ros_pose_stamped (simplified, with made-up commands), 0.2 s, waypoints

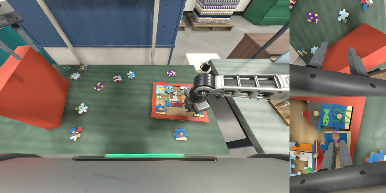R 339 -246 73, 6 -21 -98, -97 -26 0, 10. L 411 398 347, -1 0 -100, -82 57 1, 44. Base. Head 0 57. Camera 110 0 534, 55 0 -84, 0 -100 0
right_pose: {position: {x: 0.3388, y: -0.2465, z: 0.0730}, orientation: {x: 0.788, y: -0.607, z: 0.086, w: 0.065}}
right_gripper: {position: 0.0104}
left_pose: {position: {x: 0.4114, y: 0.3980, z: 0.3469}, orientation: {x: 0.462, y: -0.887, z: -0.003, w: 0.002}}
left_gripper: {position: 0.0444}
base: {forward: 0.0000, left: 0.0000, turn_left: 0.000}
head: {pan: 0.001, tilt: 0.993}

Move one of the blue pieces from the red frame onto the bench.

right_pose: {position: {x: 0.3188, y: -0.2215, z: 0.0930}, orientation: {x: 0.952, y: -0.286, z: 0.104, w: 0.030}}
right_gripper: {position: 0.0002}
left_pose: {position: {x: 0.4115, y: 0.3983, z: 0.3464}, orientation: {x: 0.462, y: -0.887, z: -0.001, w: 0.003}}
base: {forward: -0.0003, left: 0.0000, turn_left: 0.000}
head: {pan: 0.014, tilt: 0.987}
